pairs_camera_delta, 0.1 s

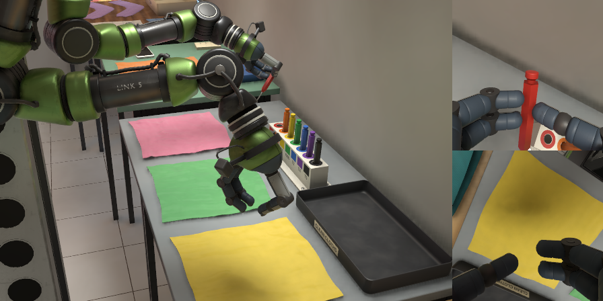R 47 102 866, 1 89 46, -79 -28 55, 17, tips 0 -18 129, 12 17 131, -12 17 131. L 127 -202 1392, 63 53 57, 58 16 -80, 8, tips 0 13 129, 12 -12 130, -12 -12 130. Base. Camera 634, 0 -89 -46

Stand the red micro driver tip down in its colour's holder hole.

R: grip=+1 thumb thumb_x=+0 thumb_y=+0 thumb_z=+0 index index_x=+0 index_y=+0 index_z=+0 middle middle_x=+0 middle_y=+0 middle_z=+0 | L: position x=+1 y=-2 z=-13 rotation rx=+4.9 ry=+8.7 rz=-0.5 grip=-8 thumb thumb_x=+0 thumb_y=-3 thumb_z=-2 index index_x=+0 index_y=+2 index_z=-1 middle middle_x=+0 middle_y=+2 middle_z=-1 | base forward=+0 left=+0 turn_left=+0.0
